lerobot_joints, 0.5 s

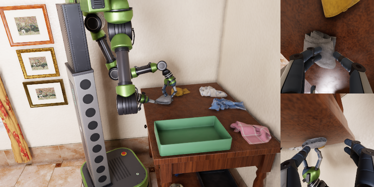R joints -69 -39 117 -66 -77 -17, 319 -64 824, 69 46 -56, -55 83 1, 89, tips 0 -54 146, 12 52 147, -12 53 147. L joints -31 11 92 16 -70 153, 498 -57 821, -4 6 -100, 55 -83 -7, 28, tips 0 23 146, 12 -22 147, -12 -22 146. Torso joints 629. Base. Camera -328 -1252 1542, 39 81 -43, 89 -46 -5
{"right_j1.pos": -68.7, "right_j2.pos": -38.7, "right_j3.pos": 117.4, "right_j4.pos": -66.0, "right_j5.pos": -76.8, "right_j6.pos": -17.1, "right_grip.pos": 71, "right_thumb_x.pos": 0.0, "right_thumb_y.pos": -53.9, "right_thumb_z.pos": 145.7, "right_index_x.pos": 11.5, "right_index_y.pos": 52.5, "right_index_z.pos": 146.8, "right_middle_x.pos": -11.5, "right_middle_y.pos": 52.5, "right_middle_z.pos": 146.9, "left_j1.pos": -30.8, "left_j2.pos": 10.9, "left_j3.pos": 92.1, "left_j4.pos": 15.8, "left_j5.pos": -70.3, "left_j6.pos": 153.4, "left_grip.pos": 22, "left_thumb_x.pos": 0.0, "left_thumb_y.pos": 23.4, "left_thumb_z.pos": 145.8, "left_index_x.pos": 11.5, "left_index_y.pos": -22.1, "left_index_z.pos": 146.8, "left_middle_x.pos": -11.5, "left_middle_y.pos": -21.9, "left_middle_z.pos": 146.4, "t1.pos": 628.8, "forward.pos": 0.0, "left.pos": 0.0, "turn_left.pos": 0.0}

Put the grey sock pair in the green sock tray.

{"right_j1.pos": -68.6, "right_j2.pos": -38.7, "right_j3.pos": 117.4, "right_j4.pos": -66.0, "right_j5.pos": -76.7, "right_j6.pos": -17.1, "right_grip.pos": 71, "right_thumb_x.pos": 0.0, "right_thumb_y.pos": -53.7, "right_thumb_z.pos": 145.6, "right_index_x.pos": 11.5, "right_index_y.pos": 52.6, "right_index_z.pos": 146.5, "right_middle_x.pos": -11.5, "right_middle_y.pos": 52.6, "right_middle_z.pos": 146.5, "left_j1.pos": -26.8, "left_j2.pos": 10.3, "left_j3.pos": 98.3, "left_j4.pos": 20.1, "left_j5.pos": -74.7, "left_j6.pos": 149.1, "left_grip.pos": 32, "left_thumb_x.pos": 0.0, "left_thumb_y.pos": 29.5, "left_thumb_z.pos": 145.8, "left_index_x.pos": 11.5, "left_index_y.pos": -28.2, "left_index_z.pos": 146.8, "left_middle_x.pos": -11.5, "left_middle_y.pos": -27.9, "left_middle_z.pos": 146.4, "t1.pos": 628.8, "forward.pos": 0.0, "left.pos": 0.0, "turn_left.pos": 0.0}
